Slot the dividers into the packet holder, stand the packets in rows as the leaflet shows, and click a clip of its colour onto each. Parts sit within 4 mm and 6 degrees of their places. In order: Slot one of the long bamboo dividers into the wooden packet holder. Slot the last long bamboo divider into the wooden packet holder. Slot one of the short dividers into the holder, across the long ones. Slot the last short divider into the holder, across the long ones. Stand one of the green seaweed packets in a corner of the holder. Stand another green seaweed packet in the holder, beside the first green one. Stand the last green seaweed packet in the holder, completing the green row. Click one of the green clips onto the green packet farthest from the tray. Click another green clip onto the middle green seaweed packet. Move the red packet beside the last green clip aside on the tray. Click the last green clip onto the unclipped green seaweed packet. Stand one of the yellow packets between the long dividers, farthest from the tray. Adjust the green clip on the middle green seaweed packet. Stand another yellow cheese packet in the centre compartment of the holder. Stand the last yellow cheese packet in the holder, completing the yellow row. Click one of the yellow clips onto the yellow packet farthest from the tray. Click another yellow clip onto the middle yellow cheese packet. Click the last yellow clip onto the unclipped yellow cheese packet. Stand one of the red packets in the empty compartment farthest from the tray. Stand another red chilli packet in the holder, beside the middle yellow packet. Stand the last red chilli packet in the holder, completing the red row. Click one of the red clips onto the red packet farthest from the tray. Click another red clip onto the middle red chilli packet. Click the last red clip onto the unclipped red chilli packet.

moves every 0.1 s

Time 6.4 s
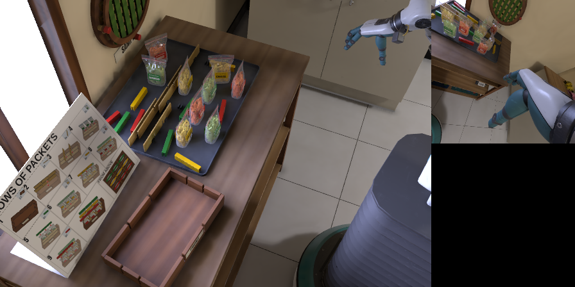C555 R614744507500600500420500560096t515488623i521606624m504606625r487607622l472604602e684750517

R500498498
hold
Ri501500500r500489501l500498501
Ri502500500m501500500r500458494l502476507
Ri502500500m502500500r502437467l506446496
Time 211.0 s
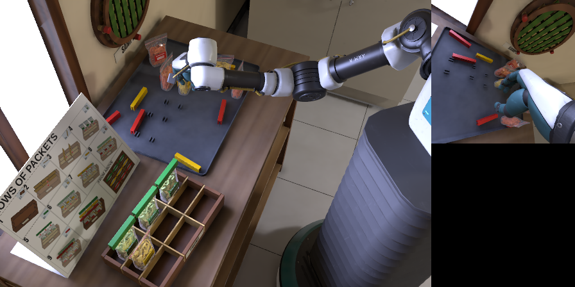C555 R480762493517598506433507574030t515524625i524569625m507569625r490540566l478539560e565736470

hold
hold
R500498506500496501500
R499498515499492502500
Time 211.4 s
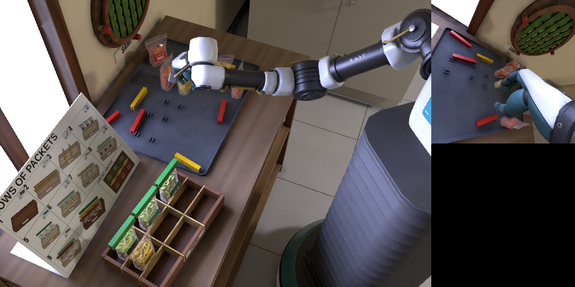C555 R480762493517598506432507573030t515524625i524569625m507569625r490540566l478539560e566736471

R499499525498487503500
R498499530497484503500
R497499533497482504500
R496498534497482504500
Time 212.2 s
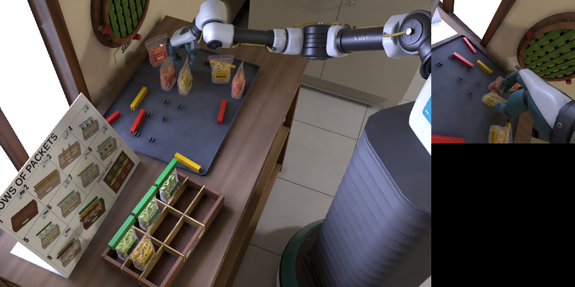C555 R476763521506600503405505530030t515524625i524569625m507569625r490540566l478539560e575727500

R497503533496483503500
R497506528496486503500
R499515517498491502500
R500519506
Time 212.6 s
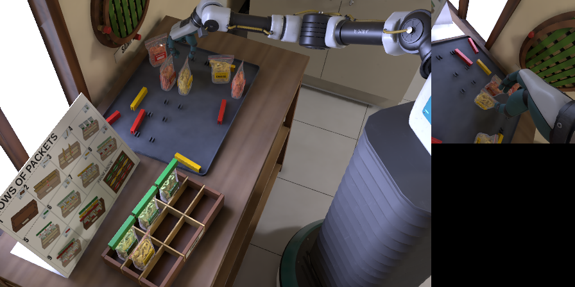C555 R474768530504600499401504513030t515524625i524569625m507569625r490540566l478539560e574720504

R501515500
hold
hold
hold
R503505499
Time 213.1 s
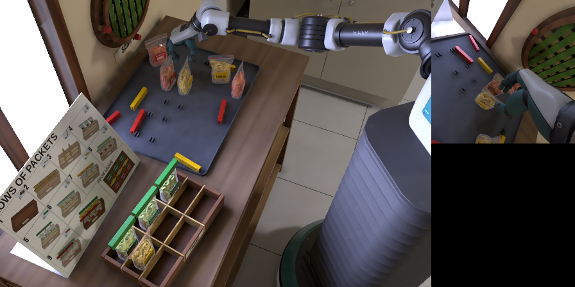C555 R474770531503600499401503513030t515524625i524569625m507569625r490540566l478539560e573722502

R503512498500501500500
R502516498
R501515498
R501513498
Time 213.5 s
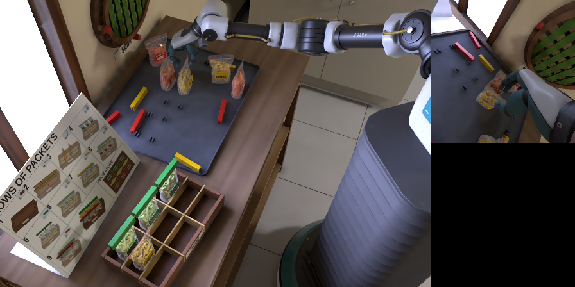C555 R474777530503600499401503514030t515524625i524569625m507569625r490540566l478539560e572723500

R502511499
R502506499
hold
R502498499
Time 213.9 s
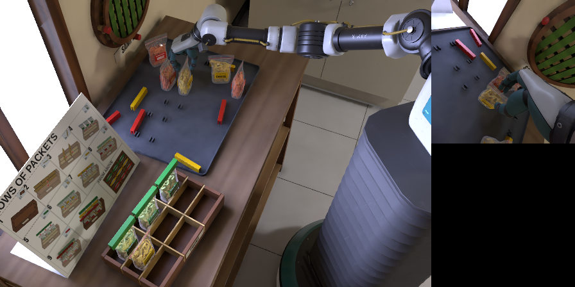C555 R474780530503600499401503514030t515524625i524569625m507569625r490540566l478539560e571724499

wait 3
Rt501509500i497496501m498496501
Rt500512499i498492498m498492497
Rt501512499i499492498m498492497
Rt501513498i500492498m499492497
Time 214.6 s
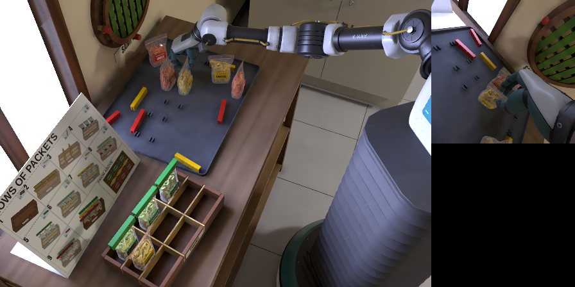C555 R474780530503600499401503514013t516534624i522562624m505562623r490540566l478539560e572724499

Rt502512498i500493498m500493497
Rt502511497i499493498m500493497
Rt501510497i499492497m500493497
Rt502514495i499492497m500493497
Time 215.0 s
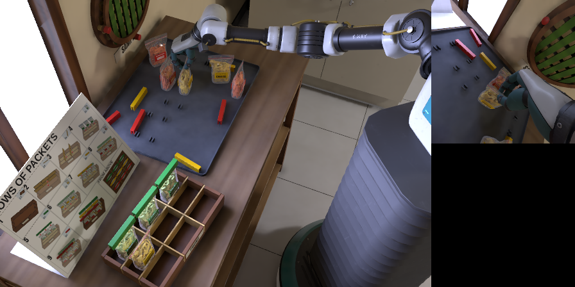C555 R474780530503600499401503514000t517543623i521557623m504555621r490540566l478539560e572724499

Rt501516494m500493497
Rt501518492i499492497m501493496
Rt501519491
Rt500520490
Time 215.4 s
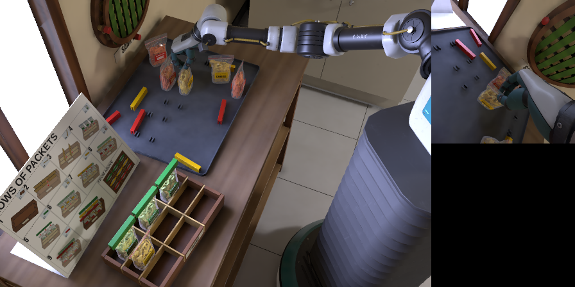C555 R474780530503600499401503514000t518544623i521557623m505554620r490540566l478539560e572724499

hold
R502492499
R502482499
R502471494500502500500
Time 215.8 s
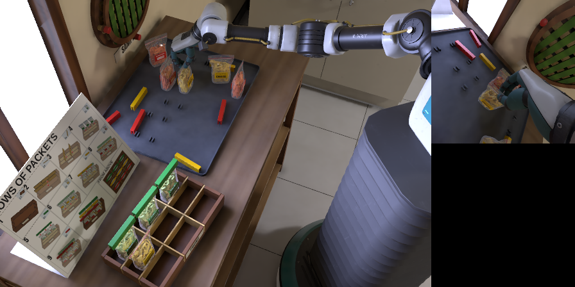C555 R474778530503600499401504514000t518545623i521558623m505554620r490540566l478539560e572724500

R502464484500505501500
R502462471500508501500
R503465459500511501500
R503467451500514501500
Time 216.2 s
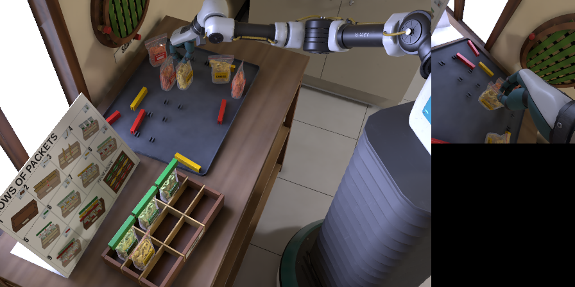C555 R474764520502600499403502524000t518545623i521558623m505554620r490540566l478539560e577725503

R503469449500515501500
R502469449500515501500
R501469448500515501500
R501469448500515500500
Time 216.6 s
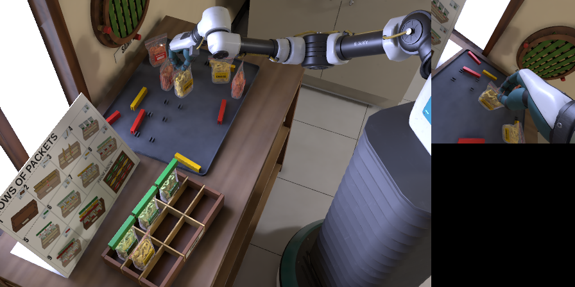C555 R475752500499600499410500544000t518545623i521558623m505554620r490540566l478539560e574732492

R502469448501515500500
R502470450501514500500
R502471452501514500500
R502474458501512500500
